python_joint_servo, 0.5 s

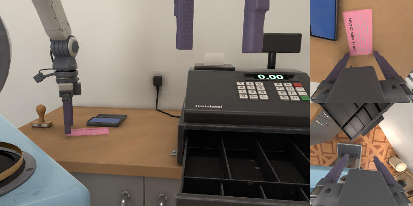R joints 14 -13 125 0 67 -14, 517 -243 294, 0 0 -100, 0 -100 0, 80. L joints 37 45 103 0 32 -64, 634 451 24, 0 0 -100, -46 -89 0, 80. Torso joints 788. Camera 269 -469 297, 59 78 -20, 80 -60 0
right.servo_j([0.241, -0.224, 2.188, 0.000, 1.178, -0.242])
right.gripper.move(0.080)
left.servo_j([0.645, 0.786, 1.798, 0.001, 0.556, -1.123])
left.gripper.move(0.080)
torso.move(0.788)

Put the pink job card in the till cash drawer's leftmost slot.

left.servo_j([0.643, 0.811, 1.794, 0.001, 0.535, -1.121])
